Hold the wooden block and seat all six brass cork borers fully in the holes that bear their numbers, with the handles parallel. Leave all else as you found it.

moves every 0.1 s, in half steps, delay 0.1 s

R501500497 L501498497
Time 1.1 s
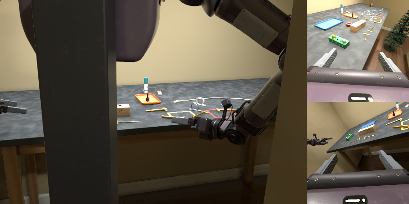C517 R528600514427514567566541563110e583524420 L370601550573533559563497423110e345515459

B504498502
B513494508
B525490516
B536485524
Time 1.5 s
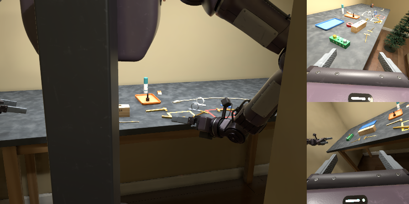C517 R528600518426514566565541564110e585524423 L369601551573533560565497424110e346515461

B544482528
B548480531
R501500502 B548480531
B544482529
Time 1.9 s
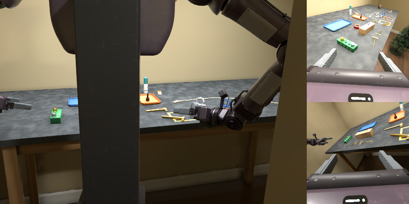C517 R530600544421514559559542569110e593524451 L369601563567534566571497430110e352515468

B537485524
B528488519
B516493511
B507497505
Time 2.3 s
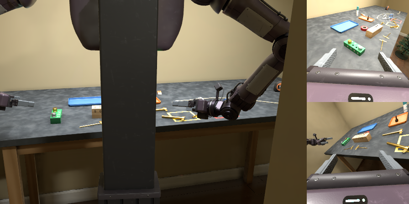C517 R529600563417514554554542573110e600524477 L367602570562534571576497435110e357515475

B509494507
B520486515
B533478524
B542473530
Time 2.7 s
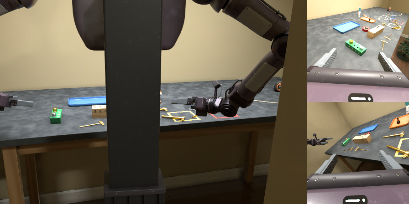C517 R528599568415514551552541575110e602524486 L366601570560533573578497438110e360515478

B547470533
B547470533
B543472531
B534478526
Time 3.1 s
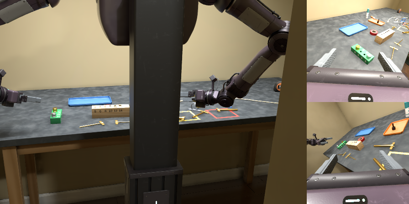C517 R530601598410514542544542580110e610524519 L368602584552534578584497446110e370515487

B523485518
B511493509
hold
hold
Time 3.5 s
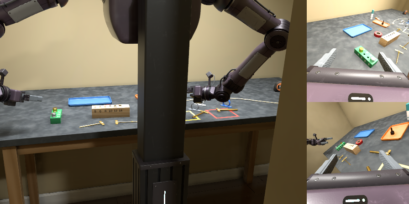C517 R528600608408514538540542582110e613524538 L367601586548534581586497450110e375515492

hold
hold
hold
hold
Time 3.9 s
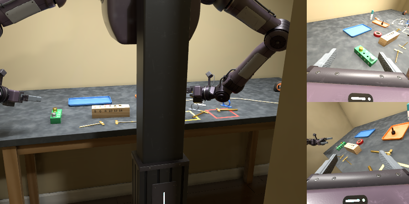C517 R528600607409514538540541582110e612524538 L367601585548533581586497450110e375515492

hold
hold
R490494501506492511469 L501498496500500500460
R474492511514482523500 L501498497500500500460
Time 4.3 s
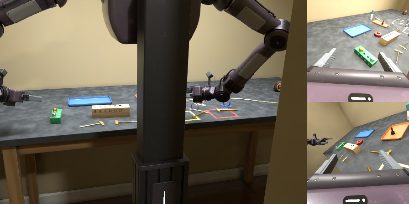C517 R528600607408513537539541582110e612524538 L367601586548533581586497450110e375515492

R451484516525476530500 L503498501500500500460
R428478518531470530500 L503498501500500500460
R411480517532470515500 L502500499500500500460
R400486516533474498500 L501498497500500500460
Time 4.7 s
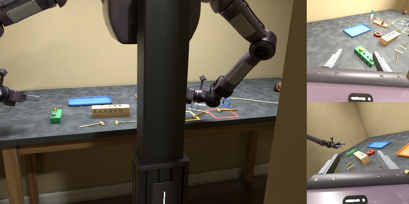C517 R515596611402488518514530594092e604534550 L367601586548534581586497450072e375515492

R395496514529476478500 L501498497500500500460
R396506511526478464500
R406516510522478453500
R415524509518478446500
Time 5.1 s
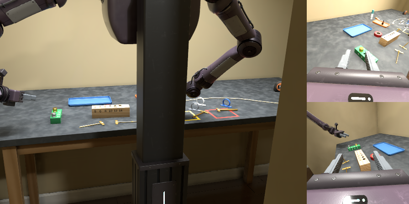C517 R491597614400504499499508600079e596535567 L367602586548534581586497450031e375515492

R423532509515480444500
R430538506513482445500e445496563
R436542504509484457500
R442544502505490471500
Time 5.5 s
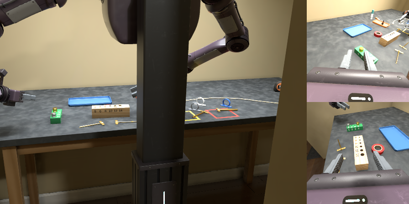C517 R474604616411544487485500599079e587532582 L367602586548534581586497450030e375515492

R463540502503496484500 L503496497
R485534501502498493500
R500520500
hold
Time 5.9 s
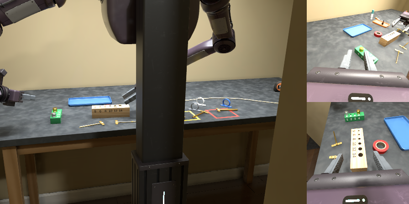C517 R466613617417553484481500598079e576535588 L367602586548534581586497450030e375515492

hold
hold
R501498497
hold
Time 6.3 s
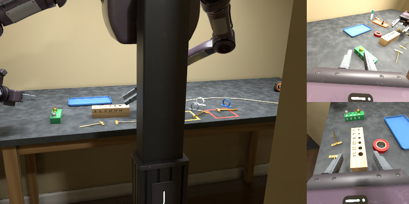C517 R466613617417553484481500598079e575535588 L367601586548534581586497450030e375515492

hold
L505496496
hold
hold
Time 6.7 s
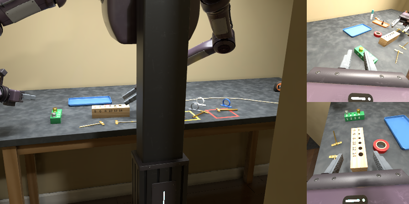C517 R466613617417553484481500598079e575535588 L367601586548534581586497450030e375515491

hold
R488514496
R475530494498502501500
R468534494
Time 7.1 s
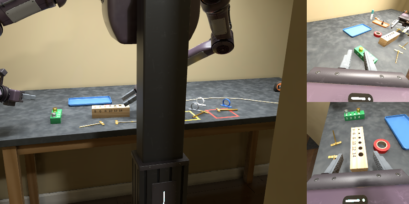C517 R464616616417553484481500598079e574536588 L367601586548534581586497450030e375515491

R470536493
R473536494e452508508
R477534493e454506507
R479530494e456504506
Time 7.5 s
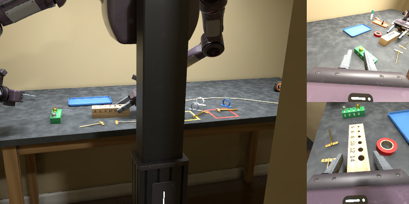C517 R457624615417553484482501598079e564539588 L367601586548534581586497450030e375515491

R484526495e461502504
R491514499
hold
hold
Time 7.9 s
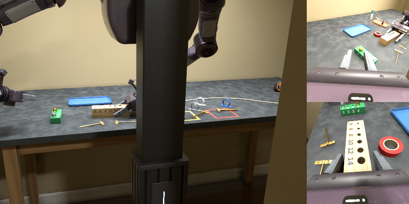C517 R454629615416553485482501598079e557540589 L367601586548534581586497450030e375515491

R503498497500500500460
R503498497500500500460
R502498499500500500460
R502498499
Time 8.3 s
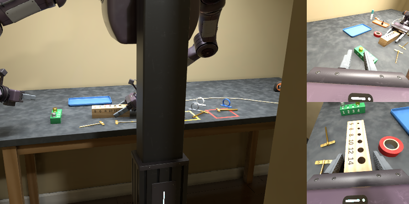C517 R454629615417553485482501598076e557540589 L367601586548534581586497450030e375515491

R501498497500500500460
R503498497500500500460
R504498499500500500490
R504498499500500500490
R504498499500500500490
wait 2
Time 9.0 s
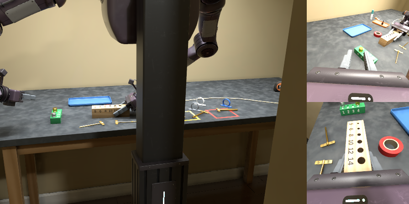C517 R454629615417553485482501598050e557539589 L367601586548534581586497450030e375515491

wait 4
R503498497
hold
hold
R503474497
R506450498
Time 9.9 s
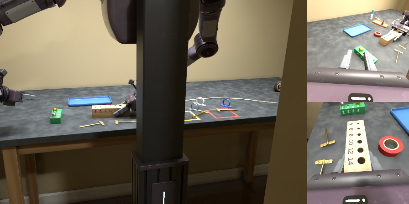C517 R454628614417553485482501598050e557540589 L367601586548534581586497450030e375515491

R509428501501502502500
R522422501501506502500
R549428503501514502500
R575438505499520503500
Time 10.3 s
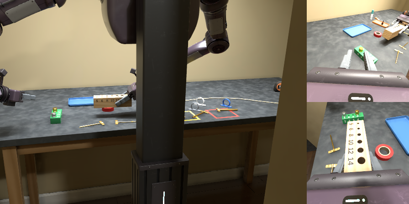C517 R458613615417554488486500599050e569535590 L367601586548534581586497450030e375515491

R592450505499520503500
R595458506501518502500
R588464505501514502500
R575468505499512503500
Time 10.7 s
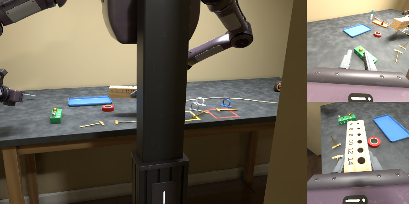C517 R478603617416554501501500600050e591528583 L368601586548534581586497450030e375515491

R558474502499508503500
R538480500501504502500
R519488500
R508494499
